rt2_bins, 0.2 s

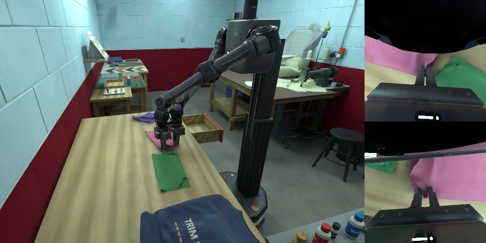R 479 52 814, 3 -2 -100, 44 -90 3, 16. L 564 95 825, -3 -9 -100, -43 90 -7, 4. Base. Camera 689 1115 1463, -21 -88 -42, -97 23 0

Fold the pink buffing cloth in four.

0 129 126 128 128 128 128 224 128 128 128 128 128 128 241 128 128 128
